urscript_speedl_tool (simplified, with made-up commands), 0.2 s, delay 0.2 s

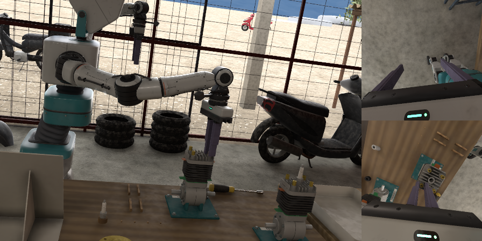R 157 412 1282, 0 100 0, -46 0 89, 17. L -201 222 2013, 0 100 0, 18 0 -98, 128. Base. Camera 638, 3 24 97, 99 -14 0

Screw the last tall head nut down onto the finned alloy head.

right: speedl(in_tool([0.000, 0.000, 0.000, 0.00, 0.00, 0.00]), a=5)
right: rq_move(254)
left: speedl(in_tool([0.000, 0.000, 0.000, 0.00, 0.00, 0.00]), a=5)
left: rq_move(0)
set_base([0.000, 0.000, 0.00])
